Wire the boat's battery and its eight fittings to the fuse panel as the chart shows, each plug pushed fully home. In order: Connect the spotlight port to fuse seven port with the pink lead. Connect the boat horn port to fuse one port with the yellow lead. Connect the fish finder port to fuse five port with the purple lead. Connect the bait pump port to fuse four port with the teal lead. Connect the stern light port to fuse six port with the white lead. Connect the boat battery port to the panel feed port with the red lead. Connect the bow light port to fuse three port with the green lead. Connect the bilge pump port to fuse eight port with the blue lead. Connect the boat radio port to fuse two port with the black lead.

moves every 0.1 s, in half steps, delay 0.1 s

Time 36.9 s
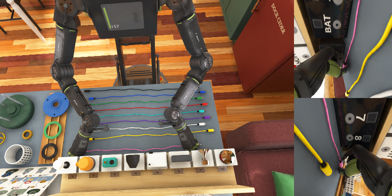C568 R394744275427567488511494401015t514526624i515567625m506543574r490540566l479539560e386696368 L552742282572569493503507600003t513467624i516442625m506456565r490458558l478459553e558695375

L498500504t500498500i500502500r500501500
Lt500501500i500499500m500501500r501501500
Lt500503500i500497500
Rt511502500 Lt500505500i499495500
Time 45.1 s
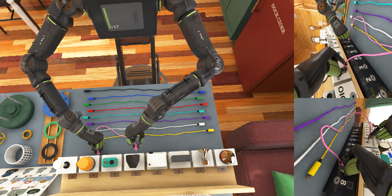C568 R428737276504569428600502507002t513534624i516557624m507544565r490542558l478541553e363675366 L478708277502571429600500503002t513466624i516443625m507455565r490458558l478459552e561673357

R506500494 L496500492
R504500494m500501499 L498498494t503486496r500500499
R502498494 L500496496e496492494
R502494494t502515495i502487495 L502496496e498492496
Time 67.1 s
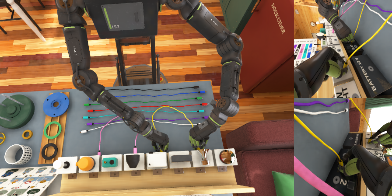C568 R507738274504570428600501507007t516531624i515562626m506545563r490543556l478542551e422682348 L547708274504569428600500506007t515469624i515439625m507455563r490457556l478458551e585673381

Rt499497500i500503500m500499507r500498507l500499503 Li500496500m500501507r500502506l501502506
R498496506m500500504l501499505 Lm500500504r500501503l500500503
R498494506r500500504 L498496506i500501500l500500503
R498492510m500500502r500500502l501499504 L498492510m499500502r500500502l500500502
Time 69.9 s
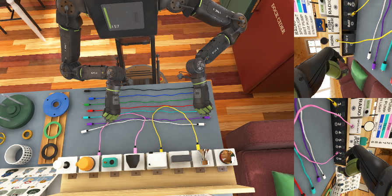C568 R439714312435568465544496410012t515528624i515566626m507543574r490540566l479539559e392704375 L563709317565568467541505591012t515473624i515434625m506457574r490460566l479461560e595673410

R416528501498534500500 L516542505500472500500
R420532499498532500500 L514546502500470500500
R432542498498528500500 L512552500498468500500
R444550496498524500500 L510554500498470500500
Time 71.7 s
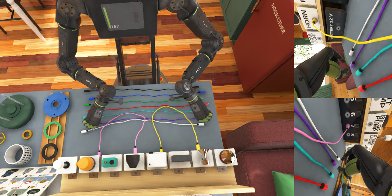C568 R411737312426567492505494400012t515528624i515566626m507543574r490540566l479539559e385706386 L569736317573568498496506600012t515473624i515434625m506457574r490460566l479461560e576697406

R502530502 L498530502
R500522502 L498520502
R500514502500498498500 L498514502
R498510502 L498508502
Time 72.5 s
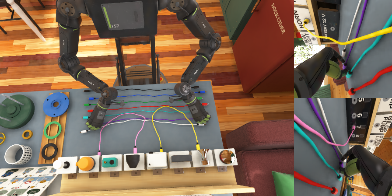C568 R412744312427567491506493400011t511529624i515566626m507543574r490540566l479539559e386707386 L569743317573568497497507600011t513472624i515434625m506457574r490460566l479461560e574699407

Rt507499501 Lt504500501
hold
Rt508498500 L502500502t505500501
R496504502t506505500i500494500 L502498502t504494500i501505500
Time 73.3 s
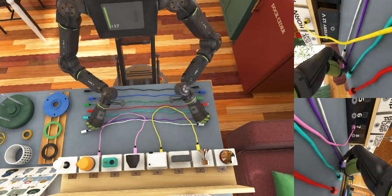C568 R412744312427567491506493400007t512531624i515562626m507543574r490540566l479539559e386707386 L569743318573568497497507600004t514467625i515439626m506457574r490460566l479461560e574699407

Rt503504499i501493498 Lt502492497i501508497m500500498r500500498l500500498
Rt503509497i502488496m500500498r500500498l500501498 Lm500500497r500500497l501500497
Ri502489496m500500497r500500497l501500497 Lt502493498i501505498m500500497
Rt503510497i502489496m500500497l501500497 Lt502494499m500500497r500500497l501499497
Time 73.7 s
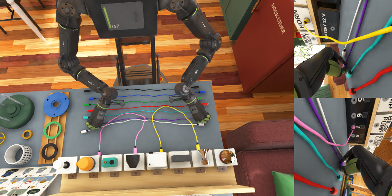C568 R412744311427567491506493400002t513534624i516559626m507543573r490540565l479539559e386707386 L569743317573568497497507600001t514465624i516441625m506457572r490460564l479461558e574699407

Rt503512496i502486495m500500497r500500497l501500498 Lm500500497r500500497
Rt503513496i503485495m500500497r500500497l500500498 Lt502495499m500500497l500500498
R498500504m500500497l500500498 L498494500m500500497r500499498l500499498
R498494506m500500497r500500497l500500498 L498488502
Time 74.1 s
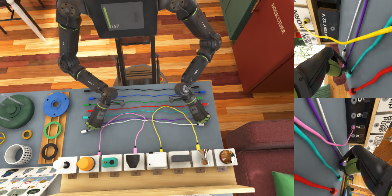C568 R412744311427567491506493400001t513535624i516558626m507544569r490540561l479539555e386707386 L569743317573568497497507600002t514465624i516440625m507457569r491460561l479460555e574699407

R500486510502498500500 L496480508500502500500e514490500
R501478518502494500500t502511497i501488496m500500497r500501497l500501498 L495476516500506500500m500499499r499499499
R503474534506488500500t502507498i500492497m500500497 L495474532500512500500
R502474548508482502500t502506499i500493498m500501498r500501499l500501499 L492474550500518500500
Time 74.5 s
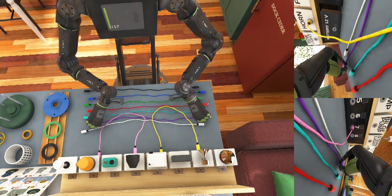C568 R412742313427568490508494400001t514535624i517558626m507544566r490540559l479540553e384707387 L569740319573568496499507600002t515465624i516440625m507456567r490459559l479459554e577697407

R502478564510476502500m500501500r500501500l500501500 L492478566502524498500
R501482578512470502500t501507498e445480536 L491482578502530498500
R503484580512468504500i501492498e443474536 L489484580500532500500t500493498i500506498m500500499r500499499
R504484574512468504500t500509498i501491497 L488482574502532500500t501492497i501508498l500499499
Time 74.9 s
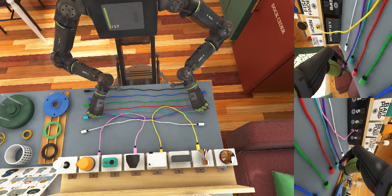C568 R413737326428567482526502403003t514534624i516558626m507545565r490542558l478541552e375704394 L567735332571568483518506598002t515465624i516440625m507456566r490459559l479459554e588686419

R508480552512466504500t500510497i502489496m500500499 L484476552502534498500t500491497i501509498m500500498r500499498l500499498
R515476529512466506500t500508498i502490497r499501499l500501499 L479468527502536498500t501490497i502510497m500500498r500499498
R522468495510468506500t501510497i502490497 L474458495502534500500t501489497i502512496r500499498
R529462469508468504500t500507498i501493498r500501499 L471450469502534498500t501493498i501508497m500500498l500500499
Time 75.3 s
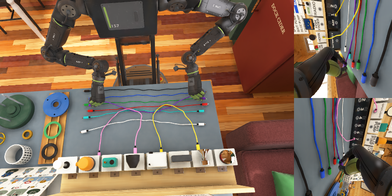C568 R416733338432567470549511414002t514534624i516558626m507545564r490542558l478541552e365699399 L563730343565567465543505590001t514464624i516440625m507455564r490458557l478458552e598668425

R532460453506468504500m500500501l501499501 L468446451502536498500t501491497i501509497
R532456447504468502500r500500501 L468442443502536500500t501492498i501507498
R532454445504468502500t501509497i501491497 L468440441502536500500t501491497i501508497
R530454445502466502500t501510497i501490496m500500499r499500500 L466442443502536500500t501490497i502510497
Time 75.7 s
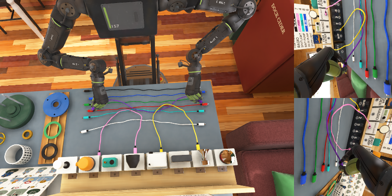C568 R423724328439566457568517429003t513534624i516558626m507545565r490543557l478541552e365695390 L556719333554567450565503576002t514465624i516441625m507455563r490457556l478458551e601658420

R532456447502466500500t501511497i502488496r500500499l500501499 L464444443502536500500t501489496i502511496
R534460449502468498500t501513496i502487496 L462448445500536500500t501488496i502512496
R542470451500468498500t501514495i502486495r500501498 L456454449500538500500
R547482456500466496500m500500499l500500499 L448460452502538498500
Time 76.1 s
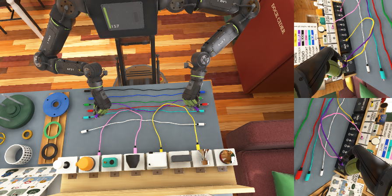C568 R431715316450567444584519448002t513534624i516557626m507545564r490542557l478542552e366690379 L548707320539568438583502555001t514464624i516441625m507455563r490457556l478458551e601657414

R553494462500468496500t502514496 L437466456502536500500
R559502464498468494500t502513496 L431472458502536500500
R553512462498468492500 L437482458502534500500
R543522459498470490500 L447492456502530500500
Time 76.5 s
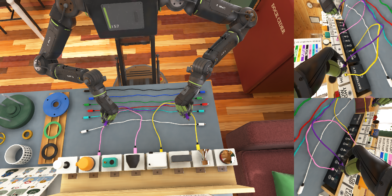C568 R444714306467568434594517471002t513534624i516557626m507545563r490543556l478542551e369688372 L534699308522568430595501530001t514464624i516441625m507455563r490457556l478458551e598662403

R529534457498474490500 L461502455500524500500
R518548453500476490500 L476508451500520500500
R508556448500478488500 L490516448500516500500
R500560448500480486500 L500522446500512500500t502493498i501508497
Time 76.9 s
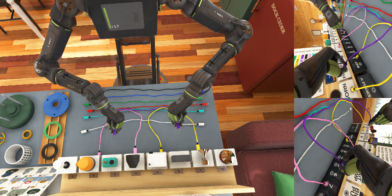C568 R452721295486569429599511490002t513534624i516557626m507545563r490543556l478542551e371687368 L525700298508569428599500512001t514464624i516441625m507455563r490457556l478458551e593666391

R496554448500484488500 L502524450500508498500t502494499i501507498
R496546452500488492500 L501520454498506498500t502496499i501505499m500500501l501500501
R497532462498492494500e513478468 L501514462t501494499m500500502r500501501
R497518470 L501510472500502500500t501495498r500501502
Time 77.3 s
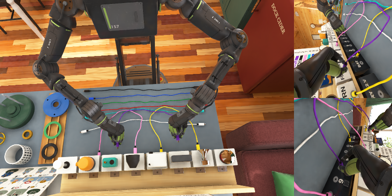C568 R453734284500570429600503503002t513534624i516557626m507545563r490543556l478542551e373683363 L525705286504569428600500504002t514465624i516440625m507455563r490457556l478458551e588669383

R499508482t502512496i502490496 L501504482m500500502l500501501
R500502492t501508498i501493498 L498500490l500501501
Ri501495498m499500501r500499501l501500501 Lt500495499
Rt502507498i501494498m499500502r500499502 L500498502
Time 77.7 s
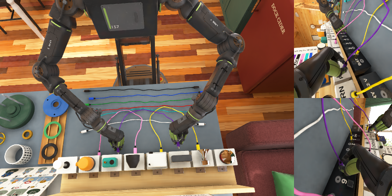C568 R453737279502570428600501504002t513534624i516557626m507545563r490543556l478542551e375681360 L526707280503569428600500503002t514465624i516440626m507456565r490458558l478459553e585671379

R498498502l501499502
Rm500500502
hold
hold
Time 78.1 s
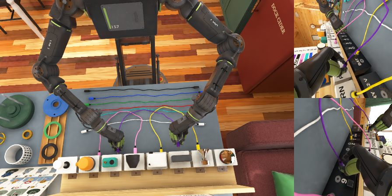C568 R453737278502570428600501504003t513534624i516558626m506545565r490542558l479541553e375681360 L526707280503569428600500504002t514465624i516440626m507456565r490458558l478459553e585671379

hold
R500498504
R502498504
hold
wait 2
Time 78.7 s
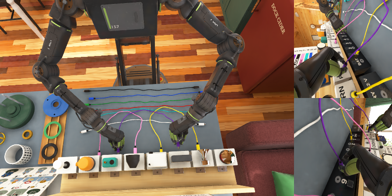C568 R453737278502570428600501504003t514534624i516558626m506545566r490542558l479541553e375681360 L526707280503569428600500504002t514465624i516440626m507456565r490458558l478459553e585671379

R502498498t501511497i502489497r500500501 L496498496502500500500t502491498i501509497
R506498494t501514496i502486495m500500499r500500499l500500499 L492500490506502500500t502488496i501512495m500500499r500500499
R506500492500500498500m500500498l500501499 L492502488r500499499l500499499
R504502492r500501498 L492500490t502487496i502513496m500500498r500499498
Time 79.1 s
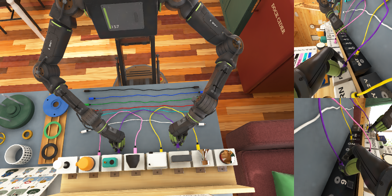C568 R454737277502570428600501504002t513534624i516557626m506545565r490542558l478541552e376681359 L525707279502571430600500503001t514464624i516441625m507456565r490458558l478459553e584671377

R504500492m500500498l500501499 L494500494l500499499
R504498492 L494500494
R500498494 L498498494
R498496496 L500494496
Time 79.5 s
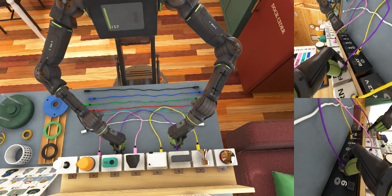C568 R455737275503570429600500504002t513534624i516557626m506545563r490543556l478542551e378680357 L524708277502571430600500503001t515464624i516441625m507456563r490457556l478458551e582672375

Rt502516495i503486495 Lt501486495i502514495
Rt502519494i503483494 Lt501483494i503517494
Rt503521492i503480492 L500498498t502480493i504519492
Rt503523491i503477490 Lt502478491i504522490l500500499
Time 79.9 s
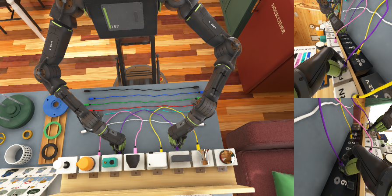C568 R455737275503570429600500504001t513535624i517557626m506545563r490543556l478542551e378680357 L524708276502571430600500503001t515464624i516441625m507456563r490457556l478458551e582672375

Rt503526489i505475488 Lt502475490i503524489
Rt504528488i506472486 Lt503472488i502526487
hold
Ri505473487 L498498500m500499499
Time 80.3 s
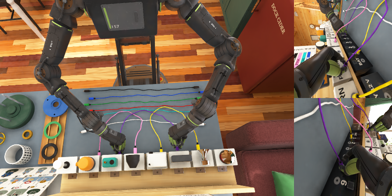C568 R455737275503570429600500504001t513535624i516557626m506545563r490543556l478542551e378680357 L524708276502571430600500503000t514464624i517442625m507456563r490457556l478458551e582672375

Lt505472488
hold
Rt505530486i506471485 Lt505470486i505527486
R500498498 L498498498
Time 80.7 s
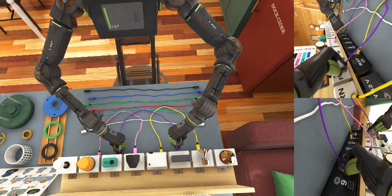C568 R455737275503570429600500504001t513535624i516557626m506545563r490543556l478542551e378680357 L524708276502571430600500503001t514464624i516442625m507455562r490457556l478458551e582672375

R500498496 L498498496
R500498494 L496498494i504528486
R500498492 L496498492
R498498490 L498498488
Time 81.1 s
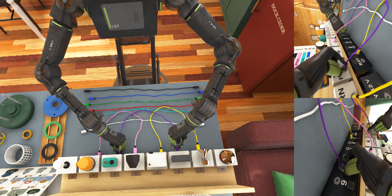C568 R455737275503570429600500504000t513535624i516557626m506545563r490543556l478542551e379680356 L524708276502571430600500503000t514464624i517442625m507455562r490457556l478458551e581672374

R496496486 L500496486
R497496484 L500496486
R497496482 L501498484
R497496482 L503498482
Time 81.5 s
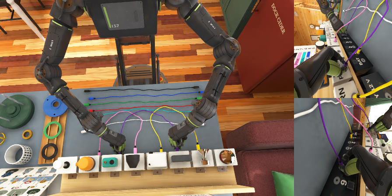C568 R455737274503570429600500505000t514535624i516557626m506545563r490543556l478542551e380679355 L524708275502572430600500503000t515464624i517442625m507455562r490457556l478458551e580672374

R495496480 L503498480
R493498478 L503498478
R493500478 L503498478
R495498482t502529486i506470484
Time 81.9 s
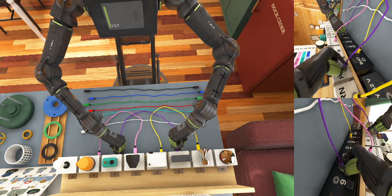C568 R455737273503570429600500505000t515536624i516557626m506545563r490543556l478542551e380678355 L524708274502572430600500502000t516463624i518442625m507455562r490457556l478458551e579672373

hold
hold
R496498490 L502498490
R498498496 L500498496
R500498498 L498496498
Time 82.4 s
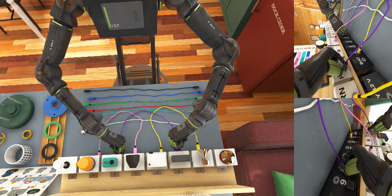C568 R455737273503570429600500505000t515536624i516557626m506545563r490543556l478542551e381679355 L524708274502572430600500502000t516463624i517442625m507455562r490457556l478458551e580672373

R500498500t501523491i504477490 L498496500t502478491i502522490
Rt500508498i501492498 L498496500t501492498i501508498
Rt500499500i500501500 Lt500501500i499499500
Rt500498500i500503500 L498498502t499503500i496497500
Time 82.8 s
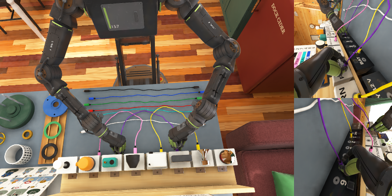C568 R455737273503570429600500504002t514534624i516557626m506545563r490543556l478542551e380679355 L524707274502571430600500503001t516464624i522442626m507455562r490457556l478458551e580672373

Rt501496500i500505500 Lt500504499i499495499
Rt500494500i499508500m500501503r500498503l501498502 Lt499508500i498493500m500501505r500501502l501501504
Rt500494500m500499504r500499503l500499503 Li497495500m500501506r500502506l501501503
Rt500498500i499503499m500499508r500498507l501498505 Lt500504500i498498500m499500506r500501504l501502506
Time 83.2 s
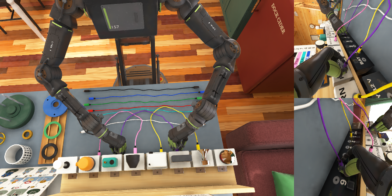C568 R455737272503570428600500504009t515530624i516563626m506545564r490543557l478541552e380679355 L524708274502571430600500503008t516469624i518436625m507455563r490457557l478459551e580672373

Rm500500505r500499505l500499503 Lt500501500m499500506l500500503
R500496506m500501504r500500504 L500496506m500501505r500500502l500500503
R500494510m500500502r500500502l500500502 L498494508m500501504l500500502
R497488516m500500502r500500502 L498488514t500499500m500500502
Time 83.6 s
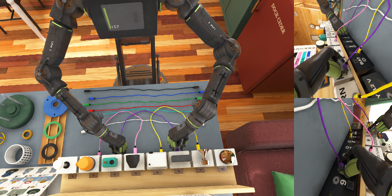C568 R455737273503570428600500504013t515528624i515566625m506544570r490541563l478539556e380679355 L524707274502571430600500503013t515473624i516434625m506456571r490459561l478460556e581672374

R497482524500504500500m500500502 L499484522500496500500i499501500m500500502r500500502l500500501
R499474534500510500500m500500502r500499501l500500502 L501480532500490500500l500500501e521486519
R497464542500516500500 L501476542500486500500r500500502e527482525
R494454550500522500500r500500501l501500501 L500472550498480500500r500500502
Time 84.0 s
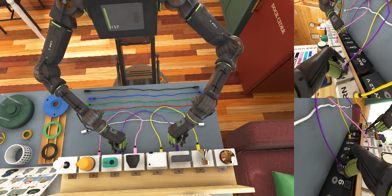C568 R455734277500570428600500501012t515528624i515566625m507544573r490541565l478539558e377682359 L524705279505571430600500506012t515472624i515434625m506457574r490459564l478460558e584670377

R492446556498528500500m500500501l501500501 L502472556498476500500l501501501
R490442558496534500500 L504470560498472500500r500501501
R488442556498536500500 L504472560498470502500
R486446556498536500500 L506478556498468502500
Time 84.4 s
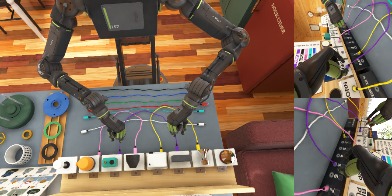C568 R453722289486569429598500480012t515528624i515566625m507544574r490540566l479539560e374690369 L526699291517570431597500524012t515472624i515434625m506457574r490459566l479461560e590667385

R482452553498534500500 L510484554498468500500
R476462549498534500500 L516494551498468500500
R468470547498534500500 L520504549498466500500
R465480545500532500500 L526514547498464500500
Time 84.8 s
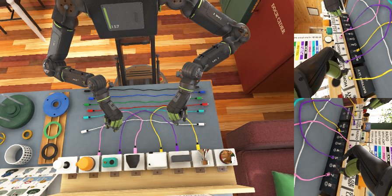C568 R448712300468568434590498455012t515528624i515566625m507544574r490540566l479539560e376695374 L529696303532569435589501546012t515472624i515434625m506457574r490460566l479461560e592669392

R461486543500532500500 L529520545498464500500
R459492541500532500500 L531522541498464500500
R457496537500532500500 L533524539498466500500
R453502530500532502500 L535528535498466500500
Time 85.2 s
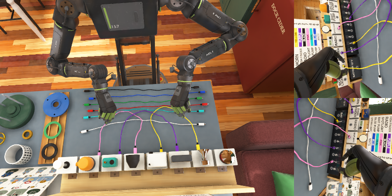C568 R439708310454568443576497435012t515528624i515566625m507544574r490540566l479539560e377699380 L536700313548569445573503568012t515472624i515434625m506457574r490460566l479461560e593673398

R449510526500532502500 L539530529500464500500
R445518522498534500500 L541532525500464500500
R445524518498534500500 L543534521498466500500
R443528516500534500500 L543534519498466500500
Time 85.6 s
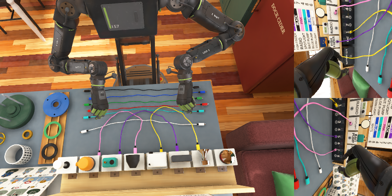C568 R427710316441568456557496418012t515528624i515566625m507544574r490540566l479539560e376702385 L545707320560569459553504585012t515472624i515434625m506457574r490460566l479461560e592677402

R443530516500534500500 L543532519498466500500
R448534514498534500500e495504522 L539534517498466498500
R452538512498532500500 L538538515498466498500
R458546507500530500500 L532548511498466500500
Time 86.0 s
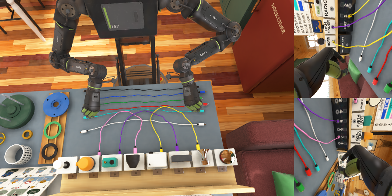C568 R415717320432568472534495406012t515528624i515566625m507544574r490540566l479539560e375703391 L555715324569568475529506596012t515472624i515434625m506457574r490460566l479461560e590681406

R466554505500530500500 L526554509498468500500
R476554501498526500500 L518554505500472500500
R484552501498520500500 L512550502500476500500e474530491
R490540500498514500500 L506538500498484498500
